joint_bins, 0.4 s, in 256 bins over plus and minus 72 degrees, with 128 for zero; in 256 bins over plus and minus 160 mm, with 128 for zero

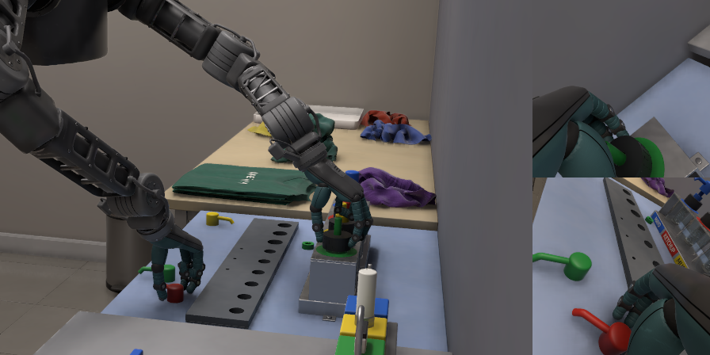R joints 44 66 -101 115 31 -19 17, 317 -191 22, 0 0 -100, 50 87 0, 43, tips 15 18 124, 24 76 125, 6 76 126, -10 40 66. L joints 61 -5 -86 57 27 -63 70, 599 -133 129, 0 0 -100, -100 10 0, 42, tips 16 -17 124, 24 -74 125, 5 -74 125, -10 -42 57. Torso joints 461. Base. Camera 712 -1510 559, -17 96 -23, 98 19 4

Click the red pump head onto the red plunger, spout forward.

128 128 128 128 128 128 128 115 128 128 128 128 128 128 128 128 128 128 128 128 131 138 126 131 158 157 69 71 128 128 128 128 128 128 128 128 128 128 128 128 129 128 128 128
